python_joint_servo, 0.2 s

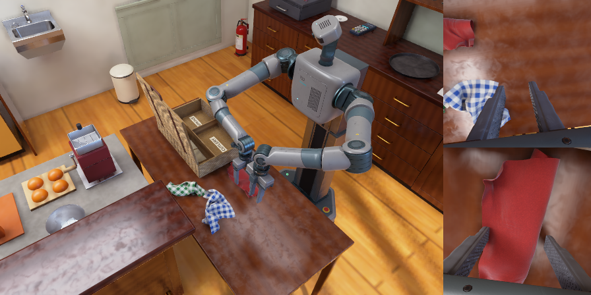R joints 73 17 -98 101 72 -81 -3, 525 -3 16, 0 0 -100, -100 0 0, 92. L joints 106 38 -115 99 -84 71 -122, 648 230 201, 9 0 -100, 0 100 0, 40. Torso joints 790. Base. Camera 1254 864 1403, -39 -58 -71, -82 57 -1
right.servo_j([1.277, 0.292, -1.707, 1.759, 1.248, -1.415, -0.060])
right.gripper.move(0.092)
left.servo_j([1.848, 0.672, -1.999, 1.732, -1.471, 1.242, -2.128])
left.gripper.move(0.040)
torso.move(0.790)
base.move(0.000, 0.000, 0.000)

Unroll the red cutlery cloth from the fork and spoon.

right.servo_j([1.277, 0.292, -1.707, 1.762, 1.249, -1.416, -0.058])
right.gripper.move(0.089)
